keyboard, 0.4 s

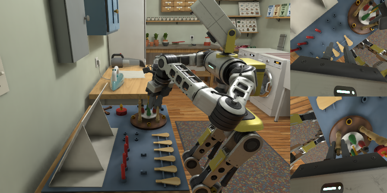R 68 441 1007, 1 100 0, -100 1 -2, 16. L 39 345 810, -23 94 26, 76 0 65, 33. Base. Camera 562, 0 35 94, 100 0 0

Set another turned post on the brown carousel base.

R> f5 x16
